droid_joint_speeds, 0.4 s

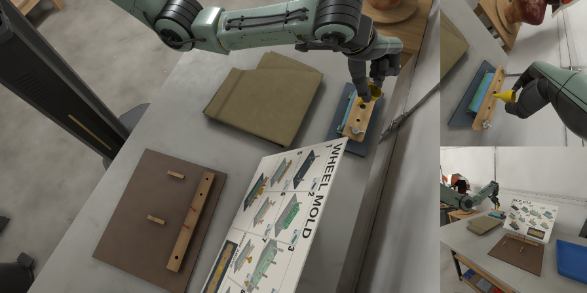R joints 55 50 63 20 -76 -80, 584 -621 149, 3 -53 -85, 96 24 -12, 17, tips 19 32 148, 20 82 149, 8 54 75, -13 51 67. Torso joints 588. Base. Camera 120 -783 714, 13 39 -91, 85 -52 -10

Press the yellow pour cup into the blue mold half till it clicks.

[-0.02, 0.11, -0.28, 0.05, 0.15, -0.09, 0.97, 0.000, 0.000, 0.000, 0.000, 0.000, 0.000, 0.000, 0.000, 0.000, 0.000, 0.000, 0.000, 0.000, 0.000, 0.000, 0.000]
